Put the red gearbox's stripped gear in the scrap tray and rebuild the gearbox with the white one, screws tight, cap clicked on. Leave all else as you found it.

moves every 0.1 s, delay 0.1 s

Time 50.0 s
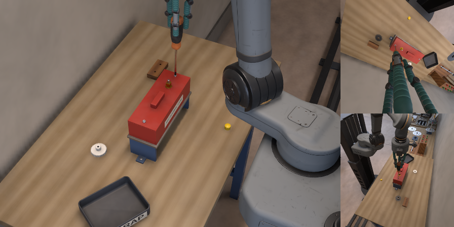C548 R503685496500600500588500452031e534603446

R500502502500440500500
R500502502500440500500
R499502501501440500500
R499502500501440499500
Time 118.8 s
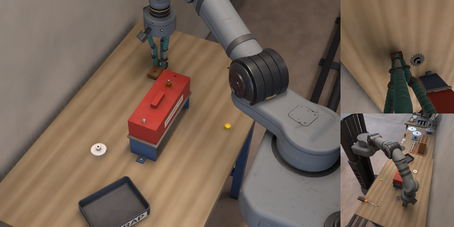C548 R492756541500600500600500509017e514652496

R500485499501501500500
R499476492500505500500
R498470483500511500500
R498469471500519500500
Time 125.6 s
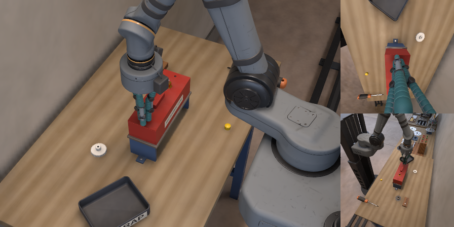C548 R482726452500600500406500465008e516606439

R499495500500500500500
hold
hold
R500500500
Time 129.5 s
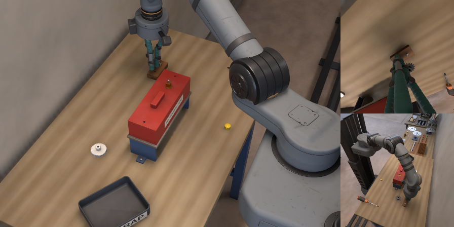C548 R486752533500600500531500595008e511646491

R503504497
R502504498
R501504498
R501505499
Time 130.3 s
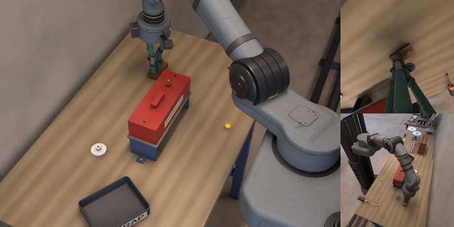C548 R487754532500600500531500595008e511645491

hold
hold
hold
hold
R500500501
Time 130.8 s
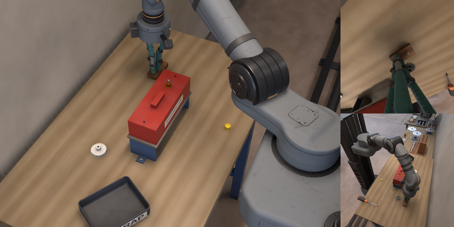C548 R487754532500600500531500595008e511645491

hold
R500503501
R500505500
R500500500
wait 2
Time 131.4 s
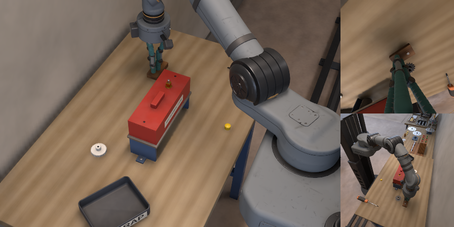C548 R487754532500600500531500595008e511645491

hold
hold
hold
hold
hold
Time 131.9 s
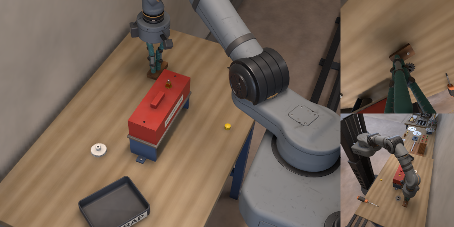C548 R487754532500600500531500595008e511645491

R501500499
R501502499
R500505499
R499506500
R499505501
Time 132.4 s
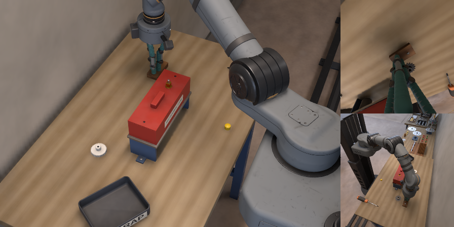C548 R487755532500600500531500595008e511646491

R500500500
hold
hold
hold
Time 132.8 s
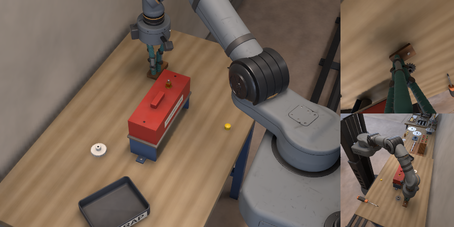C548 R487756532500600500531500595008e511646492

hold
hold
R500500500500500500509
hold
hold
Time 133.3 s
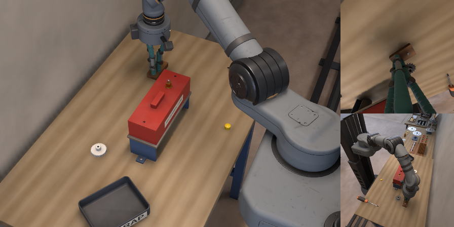C548 R487756532500600500531500595011e511646492

hold
R500500501
R500495501
R500486500500500500525
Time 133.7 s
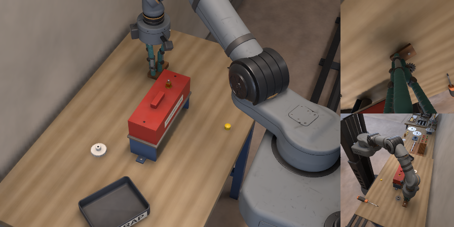C548 R487755532500600500531500595017e511646492

R501474493500499500500
R501465486500497500500
R502461477500496500500
R503461470499495500500
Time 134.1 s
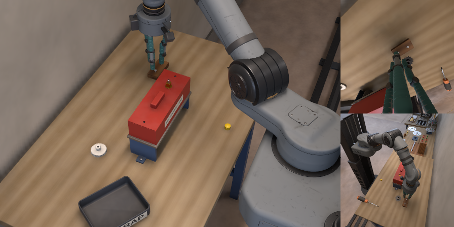C548 R487743528499600501528499596032e513637488

R503461466499494499500
R503462465499494499500
R503467462499493499500
R503473458499493499500
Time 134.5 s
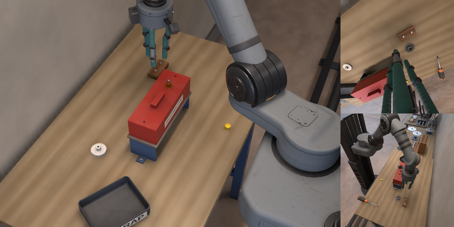C548 R488726513499600501520499598042e516621474

R503479454499492499500
R504483451499491499500
R504487449499491499500
R504491449499491499500
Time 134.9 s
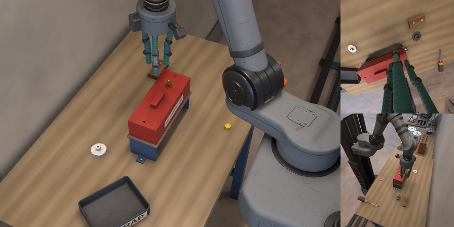C548 R490717493499600501507499600042e520610458

R504493452498492499500
R504494456498492499500
R503502467499494499500
R502511479499497500500
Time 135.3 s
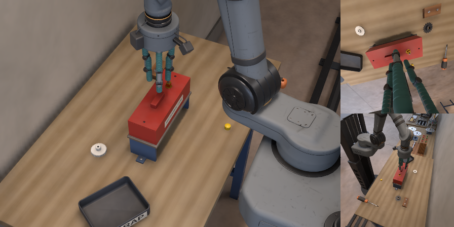C548 R491714473500600501495499600042e525604443

R500516490499499500500
R500516498
R501510500
R500503500
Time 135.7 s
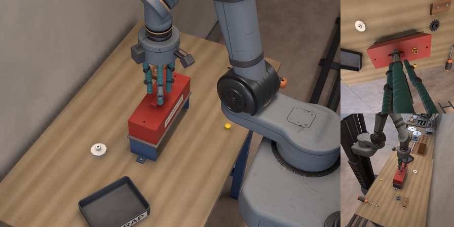C548 R492721470500600500493500600042e523604441

R500500500
hold
hold
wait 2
R500504500
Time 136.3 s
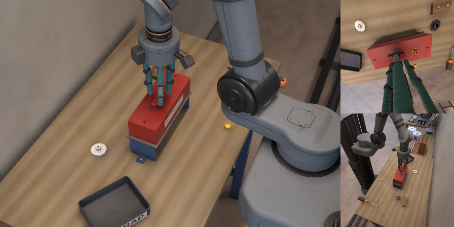C548 R492721470500600500493500600042e522604442

R499508500
R499510499
R499509499
R500507500
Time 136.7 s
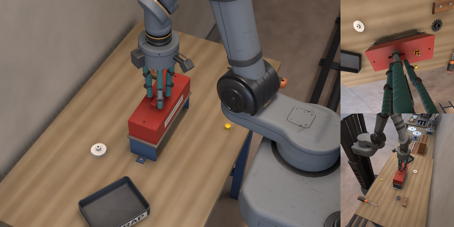C548 R491725469500600500493500600042e520606444

R500505500500500500472
R500503500
hold
R500501500
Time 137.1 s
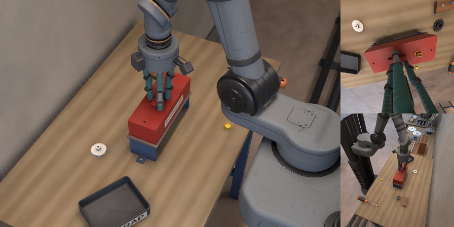C548 R491726469500600500493500600035e519606445

hold
hold
hold
hold
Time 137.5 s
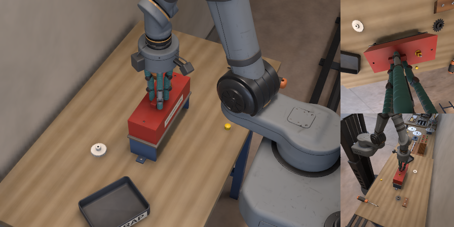C548 R491726469500600500493500600028e519606445

R500496500
R500490500
R500481500
R500473500
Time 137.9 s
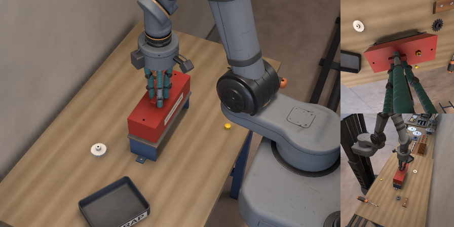C548 R491723469500600500493500600028e520606444

R500463500
R499458500
R498458501
R496463503
